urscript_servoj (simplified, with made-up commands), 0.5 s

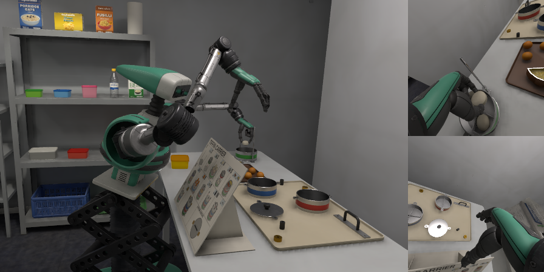R joints 130 37 -57 97 81 -115 55, 494 -136 1169, 0 0 -100, 100 0 0, 96, tips 15 -12 123, 21 106 124, 4 106 125, -13 107 122, -28 104 102. L joints 68 99 -54 64 131 -70 -46, 437 653 869, -2 -18 -98, -99 17 -1, 18, tips 15 -23 124, 15 -70 125, 7 -44 67, -10 -41 59, -22 -41 54. Torso joints 126. Base. Camera 575 -1300 1312, -19 96 -21, 98 20 3
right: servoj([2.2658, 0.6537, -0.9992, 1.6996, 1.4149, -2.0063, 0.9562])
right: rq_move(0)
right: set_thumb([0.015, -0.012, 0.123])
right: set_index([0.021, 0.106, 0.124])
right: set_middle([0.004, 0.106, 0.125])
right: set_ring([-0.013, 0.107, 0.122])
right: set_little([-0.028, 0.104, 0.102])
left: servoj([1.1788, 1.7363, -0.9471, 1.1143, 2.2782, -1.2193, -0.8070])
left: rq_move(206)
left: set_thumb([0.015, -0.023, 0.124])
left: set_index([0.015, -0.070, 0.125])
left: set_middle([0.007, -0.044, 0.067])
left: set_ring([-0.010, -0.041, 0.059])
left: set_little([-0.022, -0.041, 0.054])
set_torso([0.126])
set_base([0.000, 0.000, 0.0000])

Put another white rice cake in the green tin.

left: servoj([1.1671, 1.7373, -1.0003, 1.1237, 2.3190, -1.1670, -0.8414])
left: rq_move(246)
left: set_thumb([0.015, -0.029, 0.123])
left: set_index([0.015, -0.064, 0.124])
left: set_little([-0.021, -0.040, 0.054])
